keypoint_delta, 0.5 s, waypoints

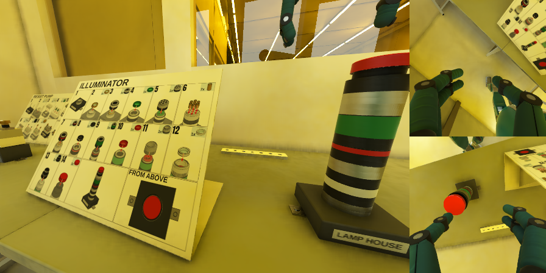R 188 -117 233, 1 100 0, -89 1 45, 90, tips 0 -54 146, 12 53 146, -12 53 147. L -403 -110 4, -10 97 22, 92 0 40, 52, tips 0 35 145, 12 -34 146, -12 -34 146. Base. Camera 198, 0 22 98, 100 0 0

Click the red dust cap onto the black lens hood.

done
